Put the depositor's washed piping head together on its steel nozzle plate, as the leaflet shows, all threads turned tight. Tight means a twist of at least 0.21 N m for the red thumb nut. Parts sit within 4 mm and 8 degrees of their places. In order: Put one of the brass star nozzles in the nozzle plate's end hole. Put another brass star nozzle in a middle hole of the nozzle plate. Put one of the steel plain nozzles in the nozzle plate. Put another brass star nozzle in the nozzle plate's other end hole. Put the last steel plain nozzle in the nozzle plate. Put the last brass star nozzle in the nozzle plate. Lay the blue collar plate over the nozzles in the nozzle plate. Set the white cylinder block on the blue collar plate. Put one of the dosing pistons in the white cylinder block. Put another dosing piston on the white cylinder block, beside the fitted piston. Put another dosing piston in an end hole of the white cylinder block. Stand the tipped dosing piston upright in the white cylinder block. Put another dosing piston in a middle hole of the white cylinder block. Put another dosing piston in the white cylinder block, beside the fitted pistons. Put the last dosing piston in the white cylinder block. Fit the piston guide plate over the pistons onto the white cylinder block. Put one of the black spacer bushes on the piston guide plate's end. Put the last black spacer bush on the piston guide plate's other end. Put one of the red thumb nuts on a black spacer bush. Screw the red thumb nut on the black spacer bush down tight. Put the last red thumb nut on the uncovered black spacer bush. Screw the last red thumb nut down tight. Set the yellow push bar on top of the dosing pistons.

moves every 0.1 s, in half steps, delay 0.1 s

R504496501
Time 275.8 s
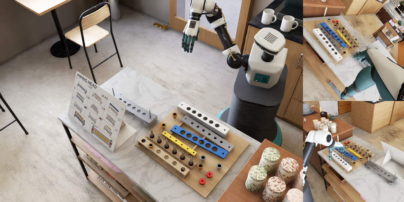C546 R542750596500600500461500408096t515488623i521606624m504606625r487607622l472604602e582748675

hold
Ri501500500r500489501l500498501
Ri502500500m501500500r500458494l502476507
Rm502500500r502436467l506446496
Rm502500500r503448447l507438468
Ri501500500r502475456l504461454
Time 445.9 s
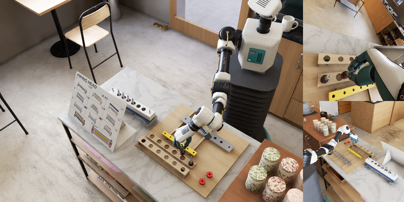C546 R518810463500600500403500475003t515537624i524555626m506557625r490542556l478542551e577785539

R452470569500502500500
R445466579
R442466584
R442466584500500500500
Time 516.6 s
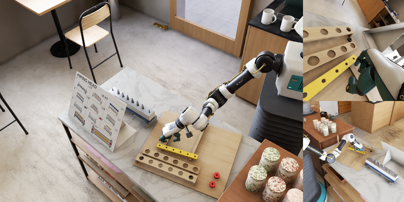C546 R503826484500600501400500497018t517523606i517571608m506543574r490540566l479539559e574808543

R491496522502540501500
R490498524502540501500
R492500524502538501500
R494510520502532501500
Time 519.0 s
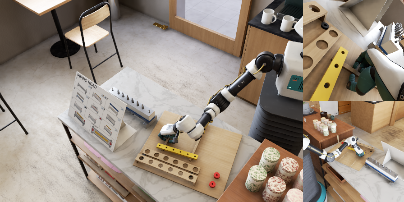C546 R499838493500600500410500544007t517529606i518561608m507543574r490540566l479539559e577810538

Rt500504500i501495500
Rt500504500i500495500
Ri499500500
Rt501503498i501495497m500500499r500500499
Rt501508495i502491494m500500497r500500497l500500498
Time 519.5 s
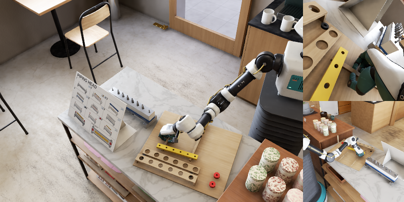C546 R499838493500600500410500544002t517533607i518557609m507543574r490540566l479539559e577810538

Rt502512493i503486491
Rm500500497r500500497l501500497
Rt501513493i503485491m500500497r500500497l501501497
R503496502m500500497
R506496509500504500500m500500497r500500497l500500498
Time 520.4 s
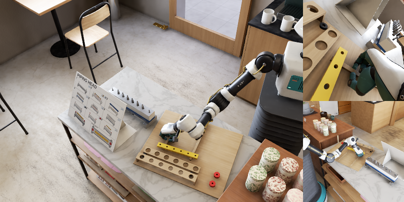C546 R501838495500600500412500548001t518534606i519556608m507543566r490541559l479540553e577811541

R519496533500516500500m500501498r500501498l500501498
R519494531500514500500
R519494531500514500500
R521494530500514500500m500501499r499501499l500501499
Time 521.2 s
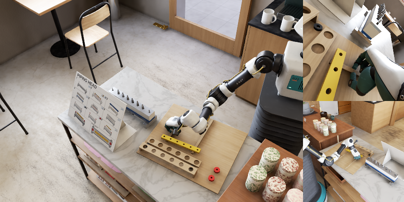C546 R507838507499600500423499564001t516534606i519557609m507545563r490542556l478542551e576811552

R506494506t502510495i502488493
Rt501504498i501496498
Rt499499500i499501500
Rt499496501i497504500
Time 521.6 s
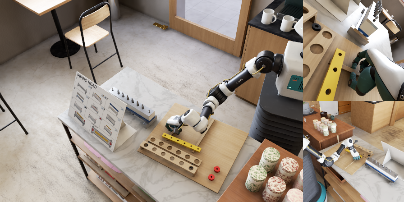C546 R509837509499600500425499566001t517534607i522556609m507545563r490542556l478542551e576811554

Rt500495501i499506500
Rt499487500i497516499m500499505r500500503l500498504
Rt500490499i498512499m500500506r500499503l500499503
Rt500495499m500500506r500498507l501498506
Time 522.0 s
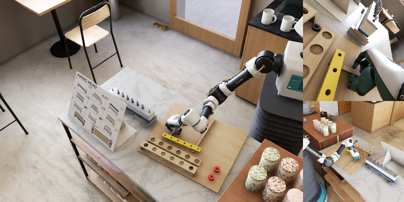C546 R509837509499600500425499566011t516527608i518563609m507545564r490542556l478541551e576811553

Rm500500506r500500504l501499503
Rr500499503
Rt500501500m500499504r500500502l500500502
Rr500500502
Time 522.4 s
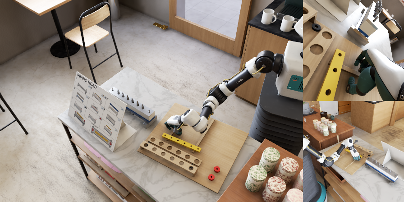C546 R509837509500600500425500566020t516522607i517571608m507544572r490541562l478539556e576811553

Rr500500502
Rr500500502l501500502
hold
R503494499
R502484497r500499501
R499472490
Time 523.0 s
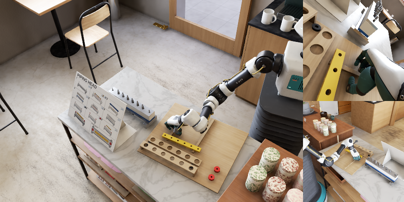C546 R509837509500600500425500566019t516523607i517571608m507544574r490541565l479539559e576811553

R496462472
R496460450497498501500
R496466424496496502500
R498476409496496502500
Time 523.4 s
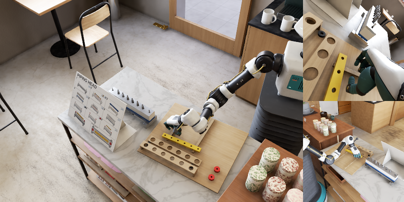C546 R508831503500600499425500566019t516523607i517571608m507544574r490540566l479539560e576810545

R509482399495494504500
R518486400495494504500
R528490402494494506500
R539490404494494506500
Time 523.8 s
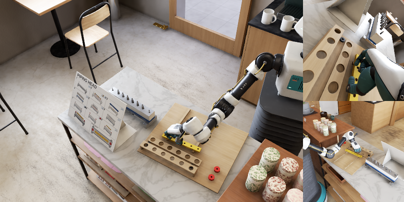C546 R508828482498600496422501563019t516523607i517571608m507544574r490540566l479539560e581808523

R552492410495494504500
R560494415495494504500
R568498425495496504500
R570502433493496503500
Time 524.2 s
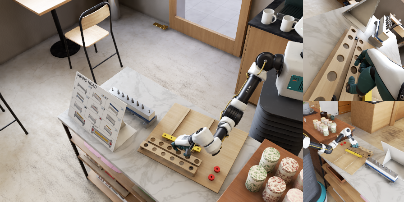C546 R518827463495600493420500560019t516523607i517571608m507544574r490540566l479539560e591806508

R556514452496496502500
R537526471
R518522490
hold
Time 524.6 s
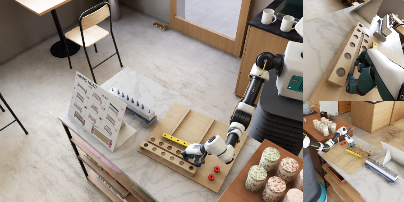C546 R529830452494599491418500558019t516523607i517571608m507544574r490540566l479539560e600808502

hold
hold
hold
R500514500499500502500
R500530500497498501500
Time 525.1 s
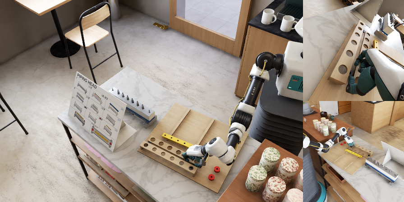C546 R530831451494599490418501558019t516523607i517571608m507544574r490540566l479539560e600808502

R502532501
R502520501499500502500t501505500i501495500
R502512501
R502506501i501495500
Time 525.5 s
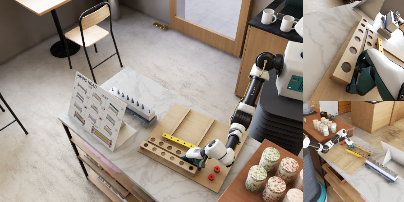C546 R529838451493599489418501557018t517524607i517570608m507544574r490540566l479539560e601810504

Ri500495500
Ri500495500
Rt500502500i500495500
Rt500503500i500495500
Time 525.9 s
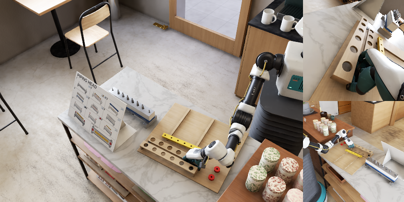C546 R529838451493599489418501557011t517527606i518564608m507544574r490540566l479539560e601810504

Rt500504500i500495500
R503502502t500501499i500499499
Rt501503498i501497498m500500498r500501498l500500498
Rm500500497r500500497
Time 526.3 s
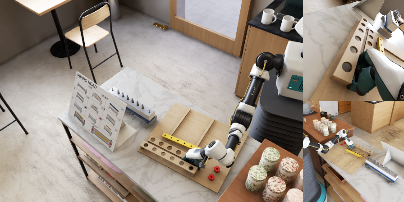C546 R529838451493599489418500557008t517529607i518561608m507544574r490540566l479539560e601810504

Rt500503499m500500497l501500497
R503500502i500496499m500500497r500500497
R503494502m500500497r500500497l501501498
R503486502m500500497l500500498
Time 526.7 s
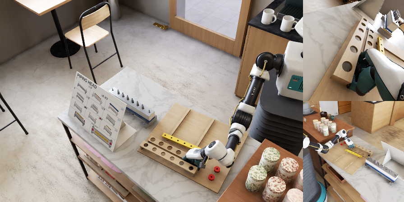C546 R529838451493599489418500557007t518530606i518562607m507544571r490540563l479539557e601810504

R506482506m500500497r500500497l500500498
R506480509
R506480509m500500497r500501498l500501498
R503474502
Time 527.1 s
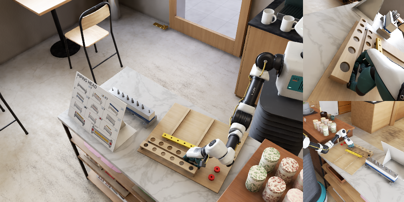C546 R530836452493599489418501557007t518530606i518562608m507544567r490540560l479540554e601810504

R503460499t500500499i501496499m500501499
R503450499i501497499m500500501r500501500
R502462501i501496499m500500502r500501501l500500501
Rt500501500
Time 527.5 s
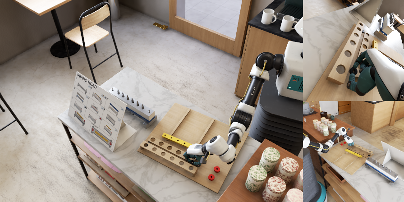C546 R530829452493599489418500557008t518530606i518561608m507544565r490541559l479540553e601809503

Rm500500502
hold
R500494504
R483478520500494500500
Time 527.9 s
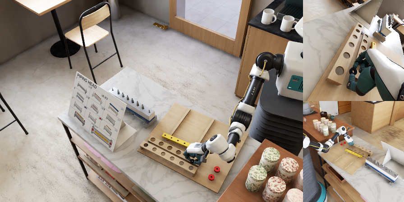C546 R530828452493599489418500557008t518529607i518561608m507544568r490542560l478540554e600808503

R462460538503490499500
R443444554503486499500
R431438561503484499500
R428436566504484500500
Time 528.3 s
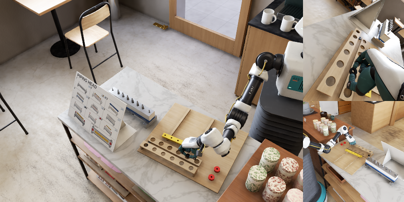C546 R522821459494599490415500552008t518529607i518561608m507544568r490542560l478540554e593807507

R429436564504484500500
R429436564504482500500
R431438565503482499500
R441448557503486499500
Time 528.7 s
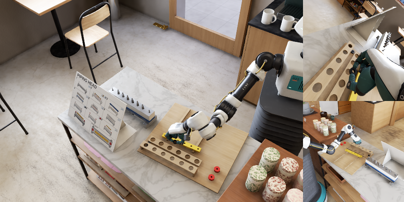C546 R507809473496600493409499541008t518529607i518561608m507544568r490542560l478540554e579802517

R455460542503490499500
R476478523502494501500
hold
R503496502
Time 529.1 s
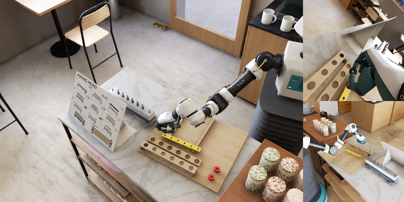C546 R496801482497600494406499533008t518529607i518561608m507544568r490542560l478540554e570797524

hold
hold
B499496499
B497490497
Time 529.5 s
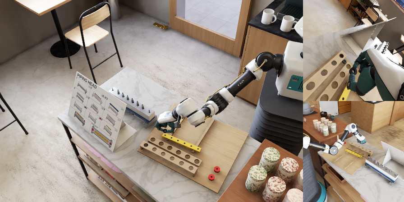C546 R497801482496600494406499533008t518529607i518561608m507544568r490542560l478540554e570797524

B495482495
B493475494
B490469492
B489464491
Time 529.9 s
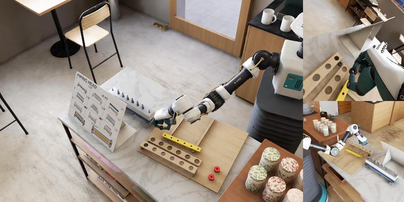C546 R490801489496600494406498535008t518529607i518561608m507544568r490542560l478540554e564797531

B488459489
B487456489
B486455488
B486454488
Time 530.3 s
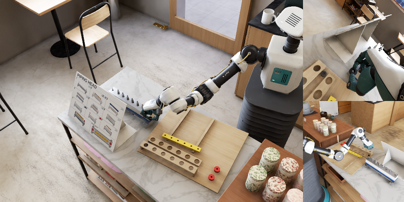C546 R475801506496600494407499538008t518529607i518561608m507544568r490542560l478540554e551797545

B486454488
B487457489
B488460490
B489465491
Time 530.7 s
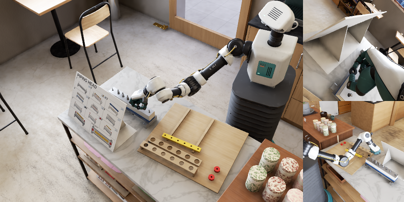C546 R459801527496600494409499541008t518529607i518561608m507544568r490542560l478540554e536797563

B491471492
B493477494
B495483496
B498491498
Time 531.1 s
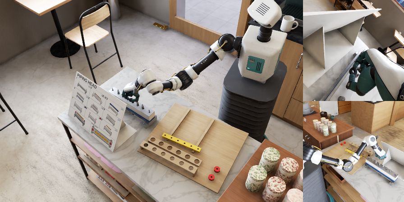C546 R449801541496600494410499543008t518529607i518561608m507544568r490542560l478540554e527797575

hold
hold
hold
hold
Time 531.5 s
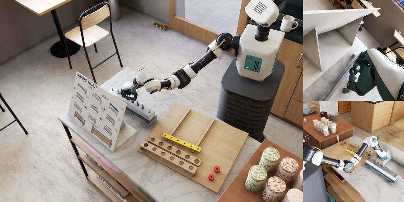C546 R447801542496600494410499543008t518529607i518561608m507544568r490542560l478540554e525797577

hold
hold
hold
hold
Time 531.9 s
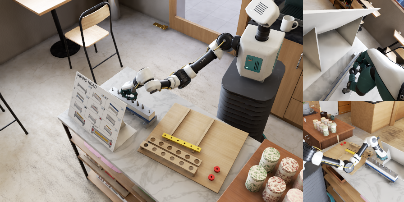C546 R447801543496600494410499543008t518529607i518561608m507544568r490542560l478540554e525797577

R485494522500496500500
R465496545503490499500
R445496567503486499500
R437498574503482499500
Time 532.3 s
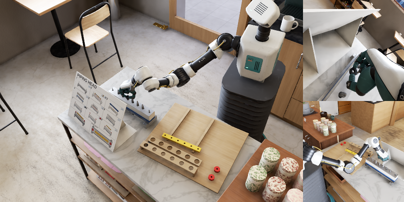C546 R443801547496600495408499540008t518529607i518561608m507544568r490542560l478540554e523795582

R435498579503482499500
R435500578503482499500
R435506578503482499500t500502499i500497498
R440512573503482499500i500496498m500500499
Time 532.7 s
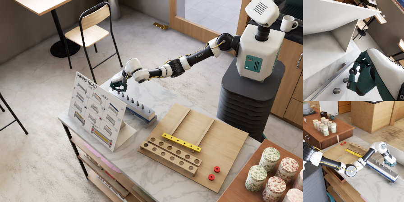C546 R429802563499600497404500528008t518529607i518561608m507544568r490542560l478540554e517789595

R454522558501486498500m500500498r500500499
R470526539500492500500t500502498l500500499
R487518518m500501498r500501498
hold
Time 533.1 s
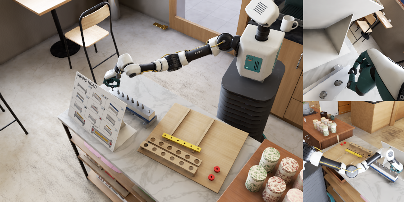C546 R419806575501600498402501518007t518530607i518561608m507544566r490542559l478540554e514784601

Rl501501499
hold
R504496502
R505500504500498500500
